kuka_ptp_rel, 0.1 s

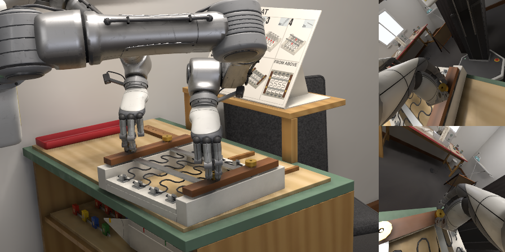R joints 83 41 -97 85 -82 102 7, 527 -185 111, 0 0 -100, -62 -78 0, 18, tips 16 33 134, 26 68 135, 6 67 134, -11 43 67. L joints 93 54 -107 110 137 -46 -87, 500 137 110, 0 -1 -100, 62 78 0, 19, tips 16 -33 134, 26 -67 135, 6 -69 135, -11 -43 67. Torso joints 750. Base. Camera -288 -1266 592, 55 79 -26, 81 -58 -5

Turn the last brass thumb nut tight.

R: PTP_REL {A1 -1.71, A2 1.20, A3 1.34, A4 -1.86, A5 4.40, A6 -1.58, A7 7.67}
R: GRIP(3.9)
R: SET_middle({middle_x 0.2, middle_y 0.0, middle_z 1.2})
R: SET_ring({ring_x 0.0, ring_y 0.4, ring_z -1.7})
L: PTP_REL {A1 -0.22, A2 -2.72, A3 1.07, A4 -1.96, A5 -1.43, A6 -6.92, A7 -7.52}
L: GRIP(4.0)
L: SET_thumb({thumb_x -0.4, thumb_y -2.0, thumb_z 0.1})
L: SET_middle({middle_x 0.0, middle_y 1.3, middle_z 0.1})
L: SET_ring({ring_x 0.0, ring_y -0.5, ring_z -1.8})
